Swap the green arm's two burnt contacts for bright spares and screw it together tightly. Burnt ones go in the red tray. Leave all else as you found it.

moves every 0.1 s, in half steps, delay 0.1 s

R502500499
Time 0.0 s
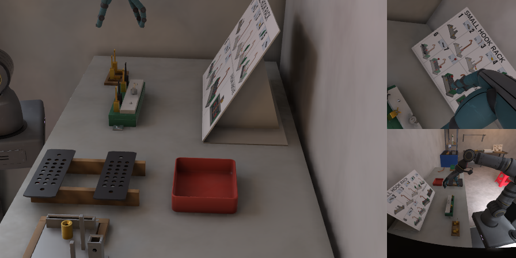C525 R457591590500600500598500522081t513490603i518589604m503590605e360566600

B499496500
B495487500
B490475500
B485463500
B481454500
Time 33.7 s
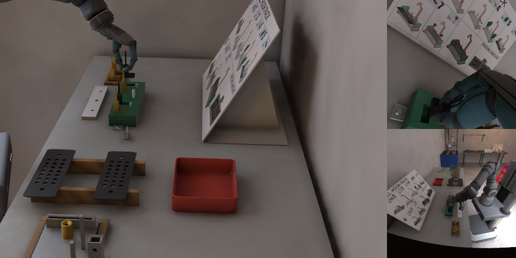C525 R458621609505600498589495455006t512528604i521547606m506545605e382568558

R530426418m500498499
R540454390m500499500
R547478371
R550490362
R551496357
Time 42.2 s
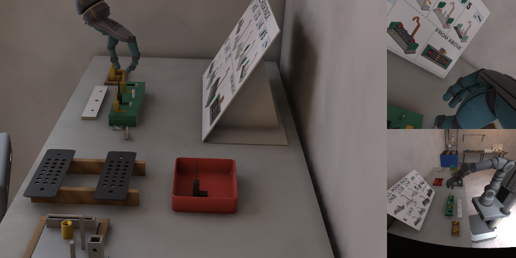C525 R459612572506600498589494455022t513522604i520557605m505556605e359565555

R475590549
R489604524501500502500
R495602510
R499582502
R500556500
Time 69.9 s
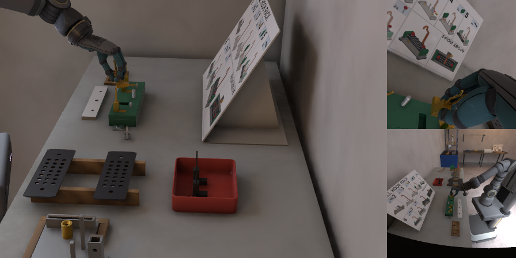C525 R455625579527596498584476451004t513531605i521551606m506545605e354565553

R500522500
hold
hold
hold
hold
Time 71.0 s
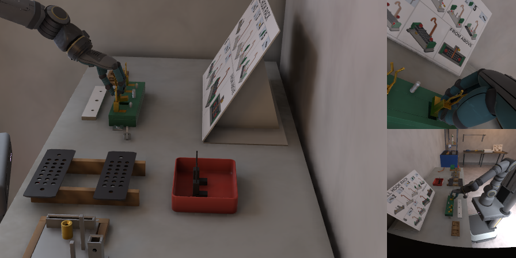C525 R455631579526596501586477455004t513531605i521551606m506545605e354565553

R500508500501500502500
R498506501502500506500
R502506499502500514500
R506504498502500520500
R510506499501500523500
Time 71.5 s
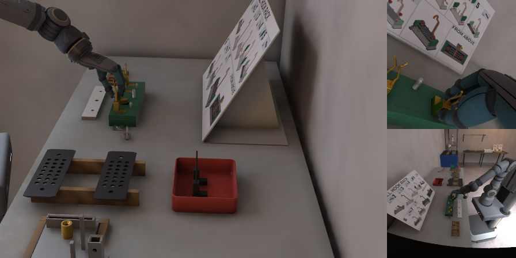C525 R454632579522597502587481455004t513531605i521551606m506545605e355565553

R510508499501500523500
R510508499501500516500
R508508500502500512500
hold
hold
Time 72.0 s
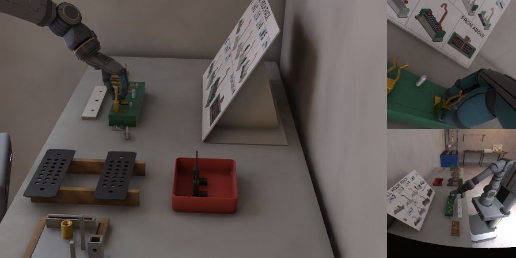C525 R456634579511599502589491455004t513531605i521551606m506545605e360565552

hold
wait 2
Rt501504499m500500501
Rt500501500i500499500m500500501
Rt500499500i500501500m500501500
Rt500498500i500501500m500501499
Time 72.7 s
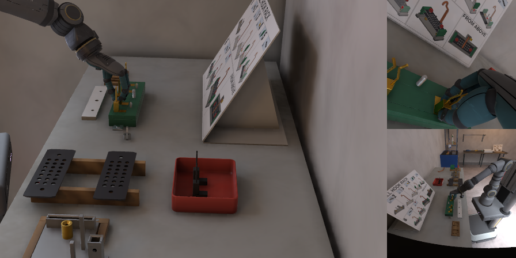C525 R456634579509600502589493455005t512531605i521551606m506545606e361564552

Rt500498500i500502500m500502499
Rt500497500i500503500m500503500
Rt500494500i500506500m500509500
Rt500489500i499510500m500514501
Rt500485500i499514500m500517501
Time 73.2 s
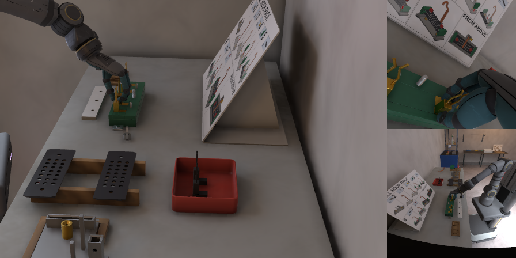C525 R456634579509600502589493455018t512525605i521558606m506553605e361564552

Rt500485500i499512500m500515501
Ri500507500
hold
hold
hold
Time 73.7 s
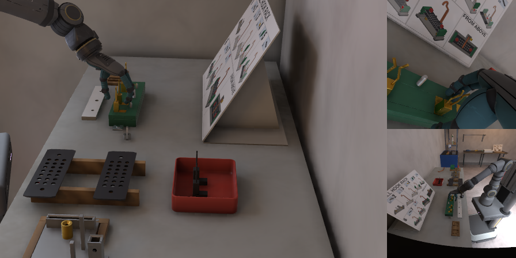C525 R456634579509600502589493455046t512510605i520569606m506568606e361564552

R501498498
R501486498
R501466498
R502434499
R500408500498498501500
R493396506499494502500
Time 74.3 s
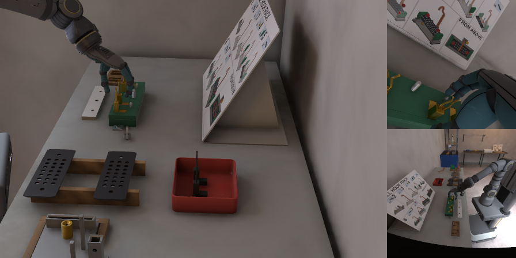C525 R456626579510600502589492455046t512510605i520569606m506568606e359565552

R486402515499488502500
R473426529499478504500
R460456541498468507500
R452488550497462509500
R448512555497458509500
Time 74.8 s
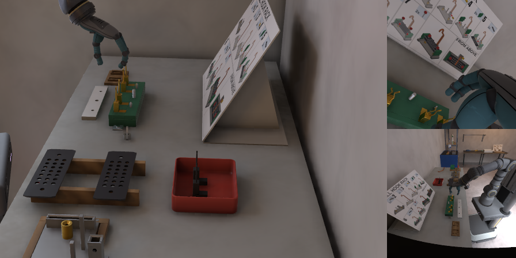C525 R450613584506600502595495469046t512510605i520569606m506568606e353565551

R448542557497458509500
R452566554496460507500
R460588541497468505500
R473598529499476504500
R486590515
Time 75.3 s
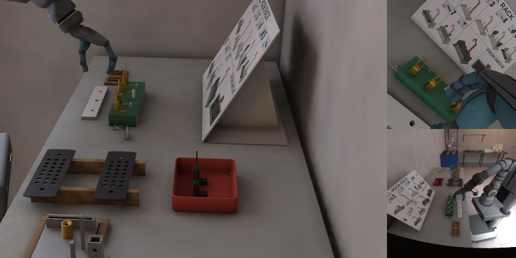C525 R441625594501600500600499493046t512510605i520569606m506568606e350566549

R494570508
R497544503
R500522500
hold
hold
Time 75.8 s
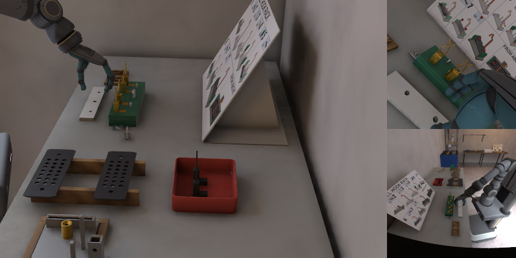C525 R440635595500600500600500496046t512510605i520569606m506568606e352565550

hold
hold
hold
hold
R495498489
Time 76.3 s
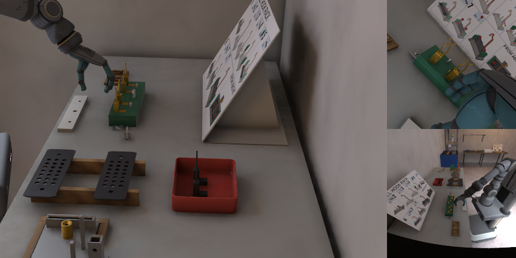C525 R440635595500600500600500496046t512510605i520569606m506568606e352565550

R486496475
R470494450498498501500
R458494431
R452498423
R453504427
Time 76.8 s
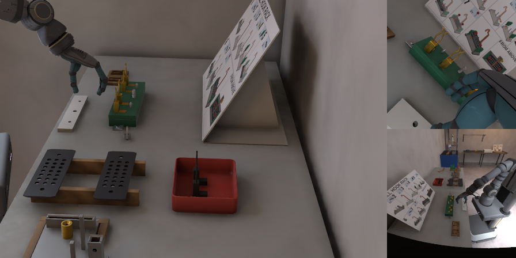C525 R434634586501600500600499497046t512510605i520569606m506568606e342568546

R464518444
R479530465
R490540482
R497542490
R499538496
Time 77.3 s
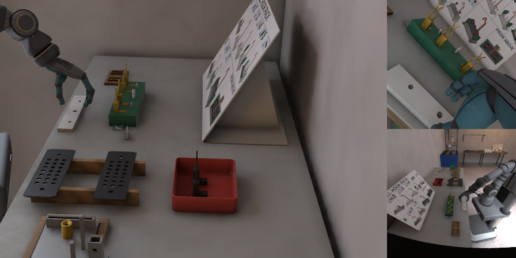C525 R429639579500600500600500497046t512510605i520569606m506568606e335571543

R501528498
R502516499
hold
hold
hold
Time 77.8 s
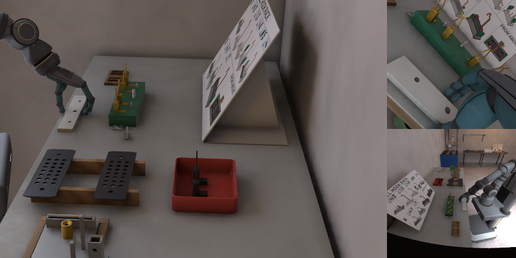C525 R429643579500600500600500497046t512510605i520569606m506568606e336570544

hold
hold
hold
R502502499
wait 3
Rt501504500i500497500m500496500
Rt501506500i500495500m500494500
hold
Rt500505500i500494500m500494500
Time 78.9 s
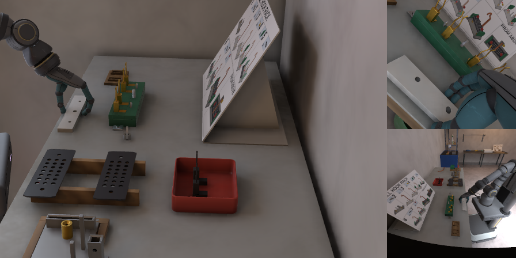C525 R429643579500600500600500497037t513514605i520565606m506563606e336570544

Rt500505500i500493500m500494500
Ri500493500m500494500
Rt500499499m500499499
Rt500506499i499497499m500497499
Rt501512498i499496498m500496498
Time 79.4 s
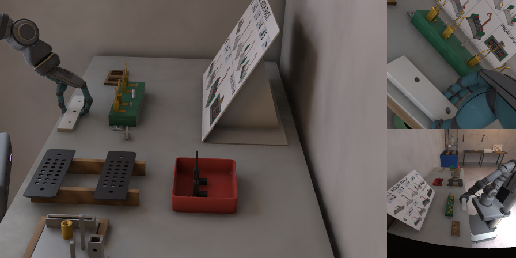C525 R429643579500600500600500497033t513514605i521559606m506560606e336570544

Rt501516497i499494498m499494498
hold
Ri499493499e506496492
Rt501513497e509496483
R502498499
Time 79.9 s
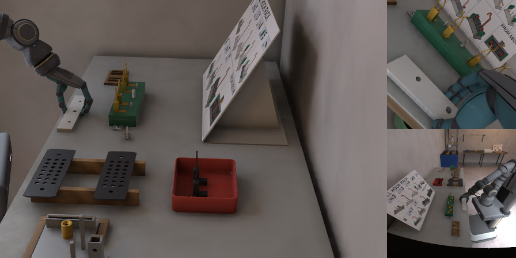C525 R429643579500600500600500497030t513517604i520560606m505560605e337570543

R502490499e508498479
R502476499e501502481
R502448499e494506475
R502418499e494508466
R507388502e498506467
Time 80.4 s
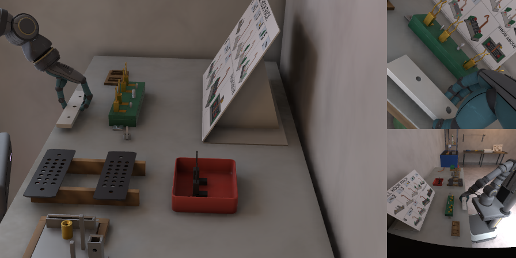C525 R429637579500600500600500497030t513517604i520560606m505560605e337570539

R516374504
R536376510
R560388519
R588410528
R608434534
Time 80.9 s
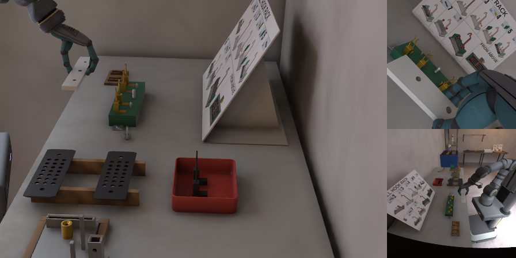C525 R435615581500600500600500497030t513517604i520560606m505560605e340569537

R625462540
R632486542
R620516539
R602544532
R567576522
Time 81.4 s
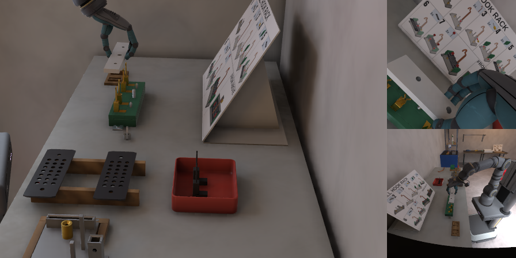C525 R460612589499600499600501497030t513517604i520560606m505560605e365564550

R539598511t500513497
R516596504
R504576501
R502546499
hold
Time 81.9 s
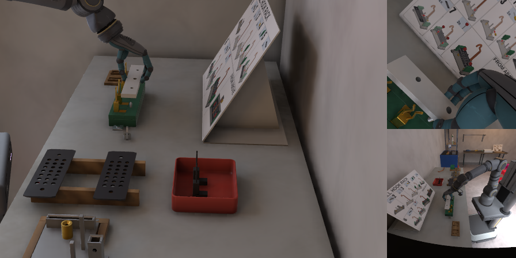C525 R465627591500600499600500497030t512517604i520560606m505560605e370565553

hold
hold
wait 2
R498502499499500498500
R493506498498502499500
R493508498
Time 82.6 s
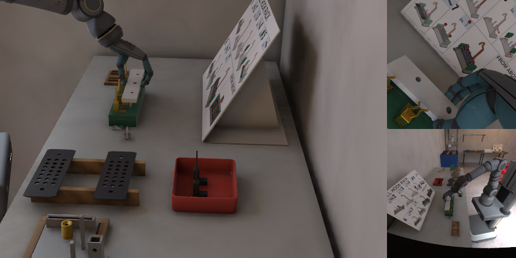C525 R465629590500600500600500497030t512517604i520560606m505560605e371565553

R498508499
R500508500499500498500
R500510500
R500512500
R500514500500500500500
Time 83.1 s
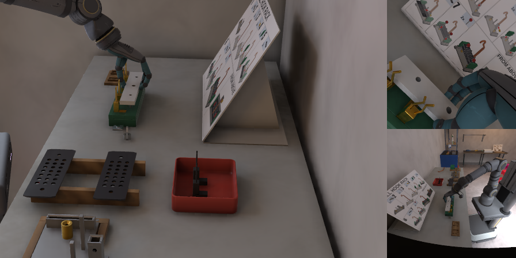C525 R464631590502600498600498496030t512517604i520560606m505560605e370565553

R501516498
R501516498
R501516498
R500516500
R500516500
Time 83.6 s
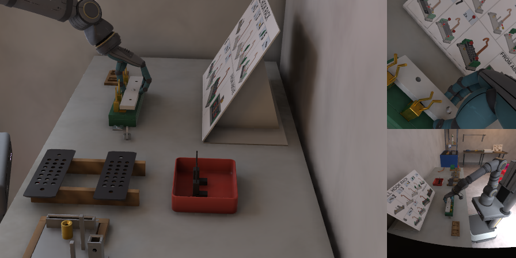C525 R464634590501600498600498496030t512517604i520560606m505560605e371565553

R500512500
R502508499
hold
hold
Rt500510499i500494499m500495499
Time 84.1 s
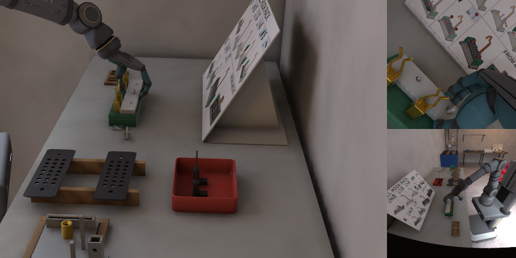C525 R464636590501600498600499496030t512517604i520559606m505560605e372565553

Rt500503500i500498500m500498500
Rt500499500i500501500m500501500
Rt500499500i500502500m500501500
Rt500498500i500502500m500502500
Rt500497500i500502500m500502500
Rt500494500i500507500m500507500
Rt500493500
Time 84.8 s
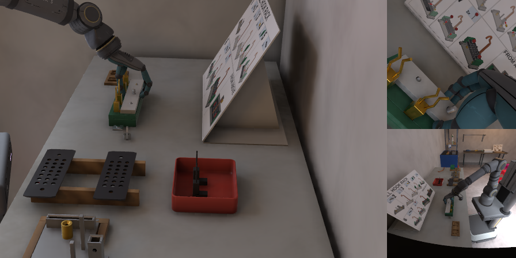C525 R464636590501600498600499496037t512514604i520563606m505564606e372565553

Rt501492500i500505499m500504499
R499502498
R499500498t501495500
R499488498
R500468500
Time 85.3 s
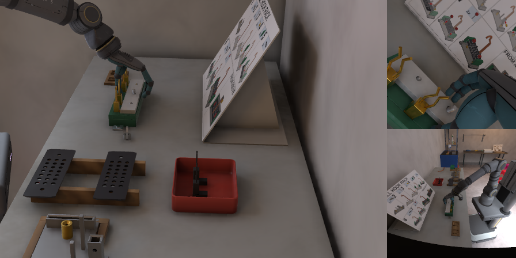C525 R464636590501600498600499496048t513507604i520568605m505567605e372565553

R501434498t500501500i500499500
R502408491t500504500
R501398470500498500500
R500404446501496502500t500504500
R501428414501494502500
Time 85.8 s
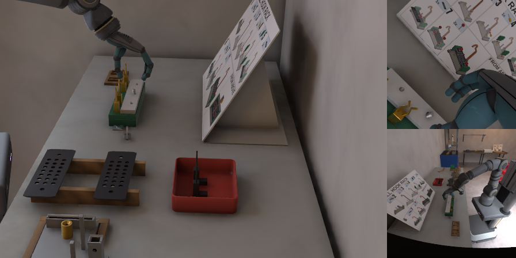C525 R464620587501600498600498497045t513510604i520567605m505568605e367564551

R502456391501494502500
R504486374502492501500
R502510370502492501500
R501538372502492501500
R501560380501494502500
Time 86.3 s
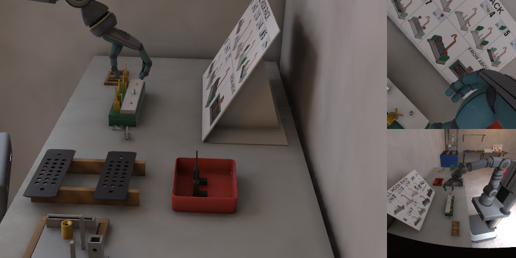C525 R464617564500600500600500502044t513511604i520567605m505568605e361564546

R502578395500494500500
R503586411
R502576437500496500500
R500560460
R500538479
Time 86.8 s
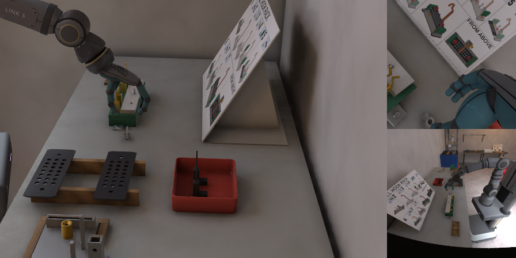C525 R465631548500600501600500505044t513511604i520567605m505568605e363564545

hold
hold
hold
hold
R501510502t499503500i500497500m500498500
R501520502498498501500t499505500i500495500m500496500
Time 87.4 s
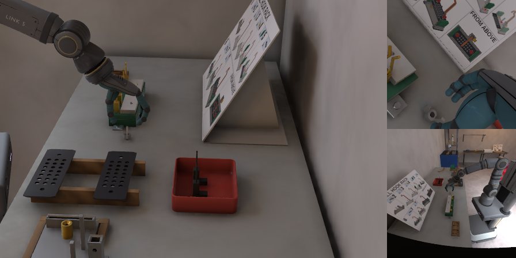C525 R464634547500600500600500506044t513511604i520567605m505568605e364564546

R501538502498496501500m500496500
R502548501t500504500i500495500m500496500
R500546500t500504500i500496500m500496500
R502534499500498500500i500496500m500496500
R500520500t501500500i499500500m501500500
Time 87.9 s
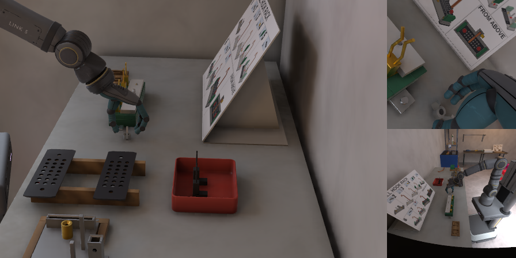C525 R464641547500600500600500507031t513517604i520560605m505562605e367564546

Rt501504500i500498500m500499500
Rt500501500i500499500m500499500
Rt500502500i500499500m500499500
Rt500506499i500497500m500496500
Rt500501500i500500501m500500501
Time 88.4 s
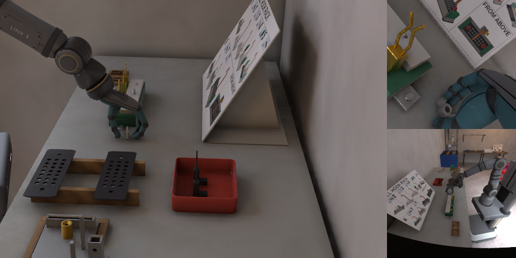C525 R464643547500600500600500508026t513520604i520558605m505560605e367564547

Ri500499500m500499500
Rt500502500i500495500m500495500
Ri500494500m500495500
Rt500504500m500495500
Ri500495500m500495500
Rt499503501i500494500m500495500
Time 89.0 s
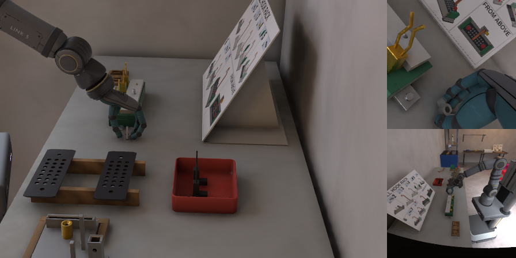C525 R464643547500600500600500508016t513524604i520552606m505554605e367564547

Rt499503501i500494500m500495500
Rt500504500i500494500m500495500
Rt500502499i500498499m500499499
Rt501507498i499497499m500498499
R502500499t501509497i499498498m500497498
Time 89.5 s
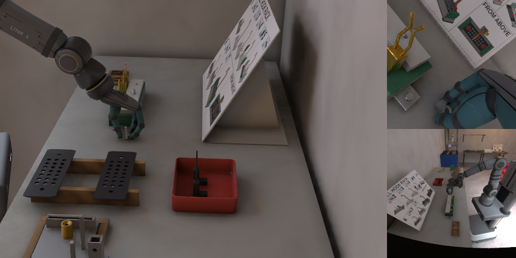C525 R464643547500600500600500508011t512525605i520547606m505550606e367564547

R502492499i499497499
R502482499i499496499m500496498
R502458506
R501436516500502500500
R501418539500504500500
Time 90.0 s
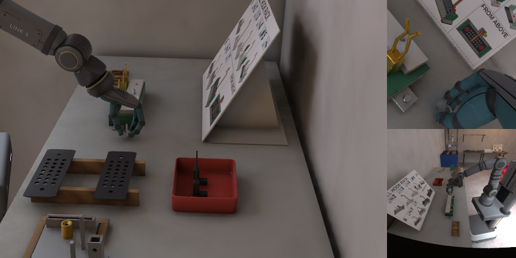C525 R465639547500600500600500508009t513527604i520547606m506550605e365564546

R501410560500506500500
R501412579500506500500
R501420592500508500500
R500438604500508500500
R501458615502508499500
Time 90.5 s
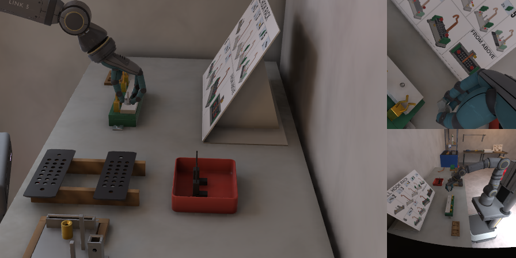C525 R465623561500600499600500504009t513527604i520547606m506550605e362564547

R501480621502508499500
R502498623502510499500
R501522608
R502544589500508500500
R501552558
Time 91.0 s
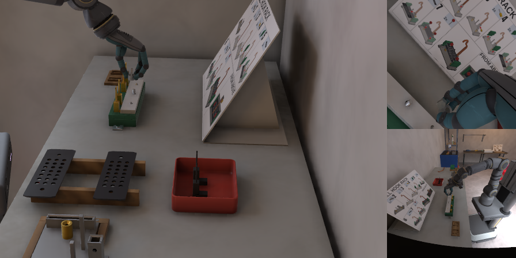C525 R465621584500600500600500498009t513527604i520547606m506550605e368564551

R502548533
R500532515
hold
hold
hold
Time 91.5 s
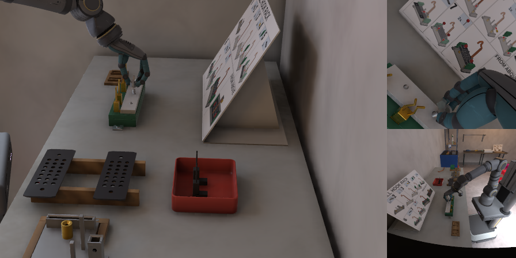C525 R465628590500600500600500496009t513527604i520547606m506550605e370565552

hold
R500502500503500497500
R500502500505500494500
R500504500
R500506500
R500508500
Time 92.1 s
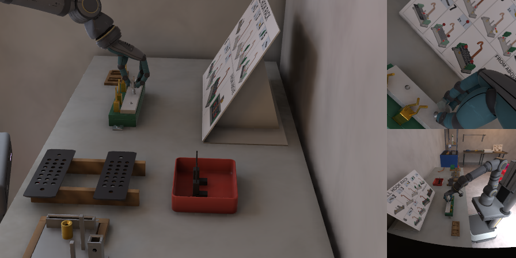C525 R465629590502600501600498496009t513527604i520547606m506550605e369564552

R502510499
R502512499
R502514499
hold
hold
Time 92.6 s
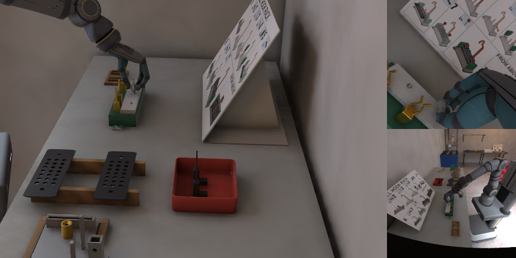C525 R465631590503600502600497496009t513527604i520547606m506550605e370565552

hold
hold
R499500498t500505499i500498499
Rt500502500i500499500m500499500
Rt500499500i500501500m500501500
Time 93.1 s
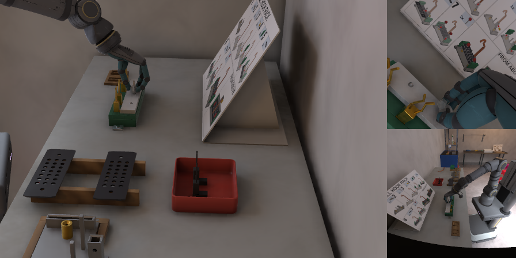C525 R465632590503600502600497496009t513527604i520546606m506550605e370565552

Rt500498500i500501500m500501500
Rt500498500i499502500m500502500
Rt500497500i499502500m500502500
Rt500494500i499507499m500505499
Rt500489500i500517498m500510499
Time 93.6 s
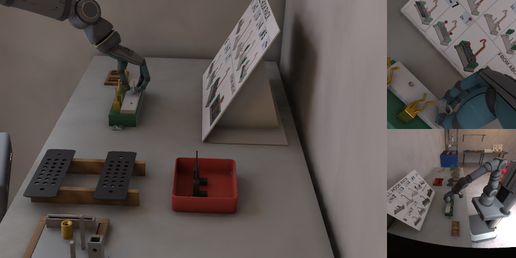C525 R464632590503600502600497496016t513524604i520550606m506554606e370565552

Rt500486500i500521498m500514499
R502500499t500490500i500514500m500511500
Rt500495500
Ri500500501
hold
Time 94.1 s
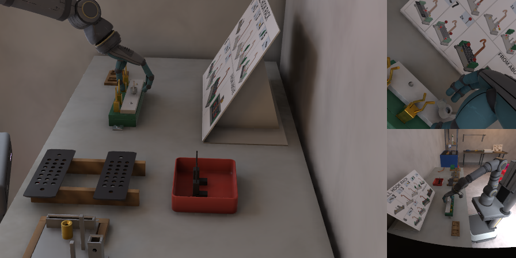C525 R465632590503600502600497496044t513511604i520568605m506568605e370565552

hold
R499498498499500498500
R491492490498500492500
R480486483497500482500
R477490473496500474500
R476496468497500470500
R471502467499500477500
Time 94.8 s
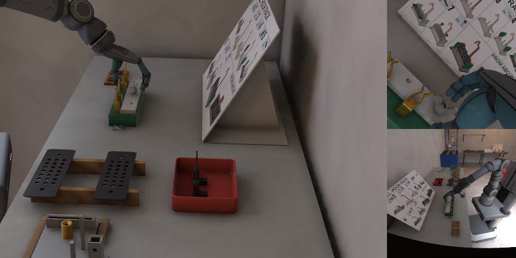C525 R462630587512599500599488496044t513511604i520568605m506568605e363564549

R466504471
R461502482500500494500
R458502500e466504479
R463500522i500497500
R470500540
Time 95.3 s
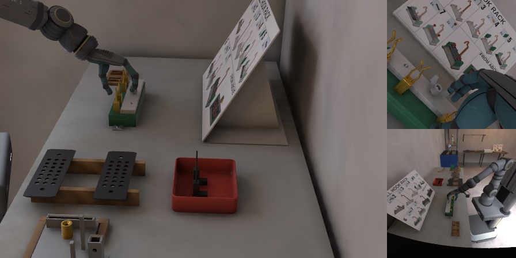C525 R456631584521598500598479496046t513511604i520571605m506568605e355565546

R485500555i500495500
R500500561i500494499
R515500558
R531500547i502498500
R541500525i501501500
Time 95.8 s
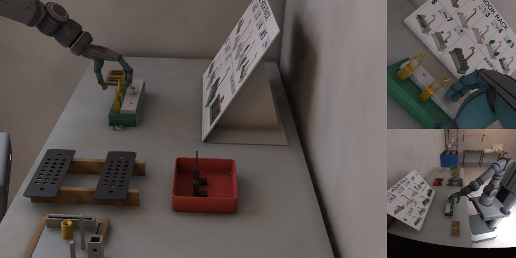C525 R454631593521598499598479496042t513511604i519565605m505567605e360564549

R546502507i500502501
R542502481
R536502460i500502500m500504501
R521502446
R506502438m500505502
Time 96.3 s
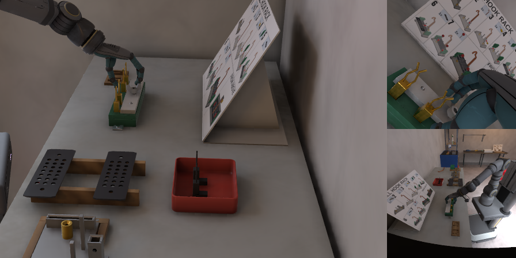C525 R461631594521598500598479497042t513511604i520567606m506565604e364564550

R488502439
R474500449
R464500469m499499499
R459500489m499498499
R460500512i499496500m500498499
